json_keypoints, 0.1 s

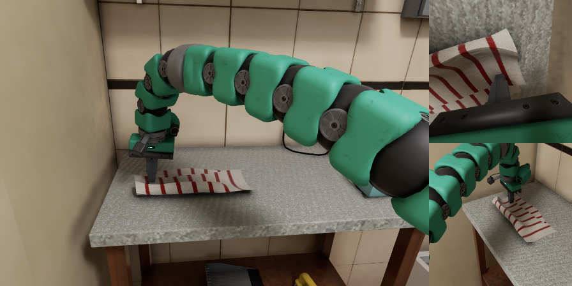R 789 -68 16, 13 -1 -99, 72 69 9, 0. Camera 246 357 393, 57 -73 -38, -78 -62 3
{"arm": {"points": [773.8, -66.6, 134.7, 782.2, -75.0, 14.9, 796.6, -61.3, 16.6]}}

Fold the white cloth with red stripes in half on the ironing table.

{"arm": {"points": [772.8, -66.1, 152.0, 766.8, -88.1, 30.5, 809.9, -46.7, 35.6]}}
